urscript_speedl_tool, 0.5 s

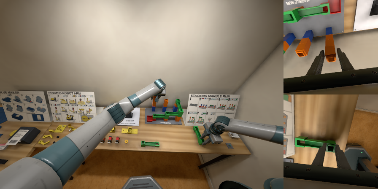R 469 760 282, 0 100 0, -2 0 -100, 31. L 120 625 606, 1 91 42, -100 0 3, 45. Base. Camera 814, 0 69 72, 100 0 0

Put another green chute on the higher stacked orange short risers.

speedl(in_tool([-0.094, -0.040, -0.207, 0.01, 0.00, 0.36]), a=5) # right
rq_move(213) # right
speedl(in_tool([-0.037, 0.001, -0.089, 0.00, 0.00, 0.00]), a=5) # left
rq_move(165) # left
set_base([0.000, 0.000, 0.000])
